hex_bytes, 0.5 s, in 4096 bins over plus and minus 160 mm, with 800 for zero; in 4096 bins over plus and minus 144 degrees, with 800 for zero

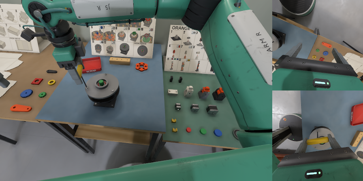R -205 298 330, 0 100 1, -18 -1 98, 71. L -444 255 232, 0 100 0, -99 0 -14, 110. Base. Camera 491, 0 77 64, 100 0 0

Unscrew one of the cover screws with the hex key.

7F28097FA7FD803B7171C800800800800800800000800800800
